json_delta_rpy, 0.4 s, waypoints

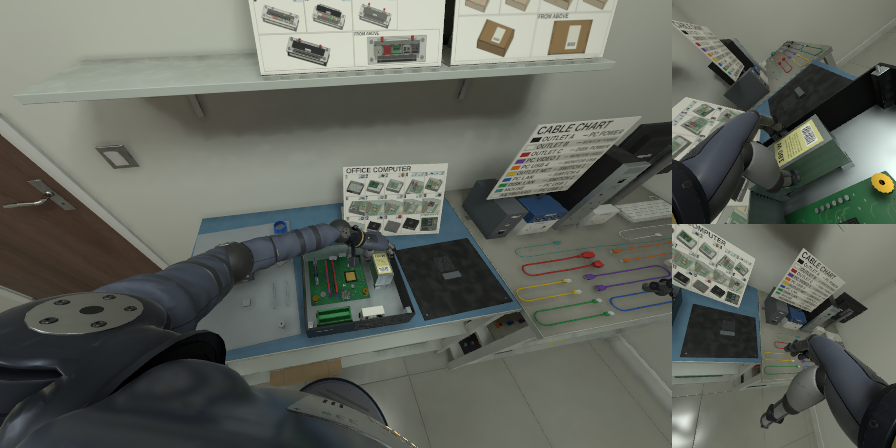R 411 -410 434, 0 0 -100, 100 0 0, 96, tips 15 -12 123, 21 106 124, 4 106 125, -13 107 122, -28 104 102. L 580 39 92, 11 -20 -97, -49 84 -23, 52, tips 15 -12 125, 24 -79 125, 6 -79 125, -10 -43 56, -22 -42 51. Base. Camera 123 28 788, 60 24 -76, 37 -93 0

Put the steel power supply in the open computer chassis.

{"right": {"position": {"x": -0.8, "y": -0.1, "z": 0.3}}, "left": {"position": {"x": 3.8, "y": -2.3, "z": -0.7}, "rotation": {"roll": -3.0, "pitch": 1.4, "yaw": 0.0}, "grip": 0.39, "thumb": {"thumb_x": 3.8, "thumb_y": -40.9, "thumb_z": -12.0}, "index": {"index_x": -1.9, "index_y": 20.5, "index_z": -4.0}, "middle": {"middle_x": -0.6, "middle_y": 17.9, "middle_z": -5.0}, "ring": {"ring_x": -0.3, "ring_y": 0.6, "ring_z": 0.1}, "little": {"little_x": 0.4, "little_y": 0.0, "little_z": -0.1}}}
